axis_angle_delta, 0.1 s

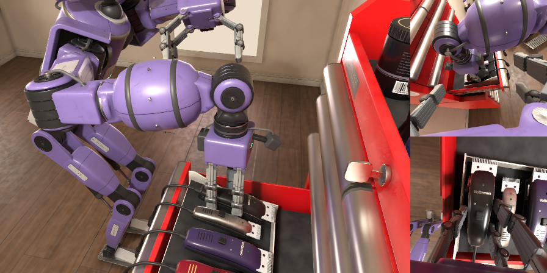R 584 -514 90, 3 -5 -100, -8 -100 5, 49. L 504 -383 318, 21 -75 -62, -98 -12 -18, 128. Camera 635 -1010 619, -16 78 -60, 98 21 1

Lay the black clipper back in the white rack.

right position: -0.3 0.0 1.3; rotation: -0.07 -1.00 0.00 3.6; gripper: 4.9
left position: 0.0 0.0 0.0
